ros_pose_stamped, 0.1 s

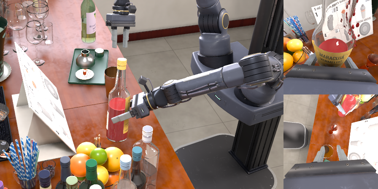R 534 -169 278, 20 40 -90, 96 9 26, 40. L 667 96 167, 82 -34 -46, -49 -84 -26, 78. Base. Camera 1232 1271 1294, -39 -68 -62, -89 45 6
right_pose: {position: {x: 0.5339, y: -0.1691, z: 0.2783}, orientation: {x: -0.636, y: -0.737, z: -0.222, w: 0.056}}
right_gripper: {position: 0.0401}
left_pose: {position: {x: 0.6665, y: 0.0957, z: 0.1669}, orientation: {x: 0.805, y: -0.286, z: 0.519, w: 0.025}}
left_gripper: {position: 0.0784}
base: {forward: 0.0000, left: 0.0000, turn_left: 0.000}

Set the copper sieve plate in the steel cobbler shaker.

right_pose: {position: {x: 0.5492, y: -0.2147, z: 0.2349}, orientation: {x: -0.550, y: -0.816, z: -0.178, w: 0.022}}
left_pose: {position: {x: 0.6948, y: 0.0864, z: 0.1481}, orientation: {x: 0.817, y: -0.270, z: 0.498, w: 0.105}}
left_gripper: {position: 0.0684}
